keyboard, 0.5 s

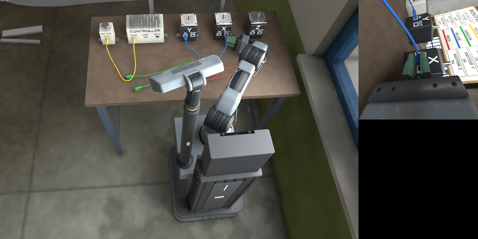R 307 1257 1128, -94 1 33, -1 -100 2, 12. Base. Camera 2163, 2 89 45, 100 -3 0

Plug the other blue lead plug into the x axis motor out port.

> d6 f5 w8 x12
